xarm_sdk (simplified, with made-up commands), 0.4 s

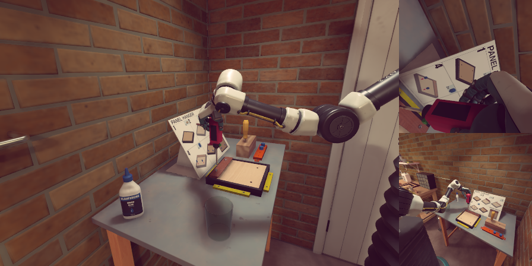R 612 -349 239, -24 -53 -81, 94 -35 -5, 35, tips 16 20 124, 22 71 126, 4 70 125, -12 69 122, -27 68 109. Base. Camera 578 384 448, 12 -95 -30, -99 -12 -4
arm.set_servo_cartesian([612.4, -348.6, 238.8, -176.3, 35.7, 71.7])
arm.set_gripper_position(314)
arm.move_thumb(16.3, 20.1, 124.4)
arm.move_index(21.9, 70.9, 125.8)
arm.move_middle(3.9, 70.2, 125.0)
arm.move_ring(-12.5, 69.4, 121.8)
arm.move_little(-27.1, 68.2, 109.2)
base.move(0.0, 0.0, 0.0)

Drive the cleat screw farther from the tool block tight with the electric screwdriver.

arm.set_servo_cartesian([611.8, -349.5, 222.6, -177.2, 35.2, 71.2])
arm.set_gripper_position(182)
arm.move_thumb(15.7, 64.3, 106.3)
arm.move_index(20.6, 46.2, 117.8)
arm.move_middle(4.3, 57.2, 120.1)
arm.move_ring(-12.1, 63.7, 120.4)
arm.move_little(-26.8, 65.1, 108.5)
base.move(-0.2, -0.1, 0.0)
